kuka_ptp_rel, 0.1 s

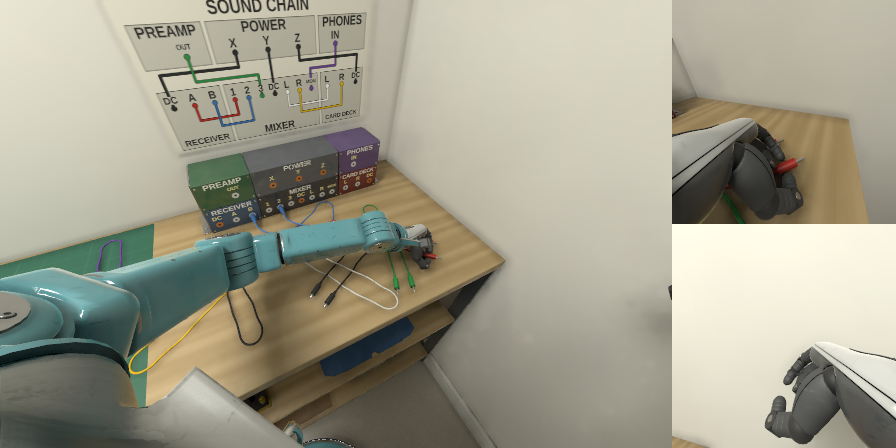R joints 22 10 13 140 16 -80 51, 524 -275 241, 67 47 -58, 71 -63 31, 11, tips 18 29 106, 18 65 107, 6 44 74. L joints 55 21 -63 80 33 -41 74, 609 8 -2, 5 -61 -79, -100 -8 0, 12, tips 17 -28 107, 18 -65 107, 6 -43 74. Torso joints 274. Base. Head 28 45. Camera 153 38 512, 62 33 -71, 47 -88 0

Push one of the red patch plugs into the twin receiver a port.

R: GRIP(11.4)
L: PTP_REL {A1 -0.02, A2 0.05, A3 0.02, A4 0.12, A5 -0.03, A6 -0.06, A7 0.04}
L: GRIP(11.4)
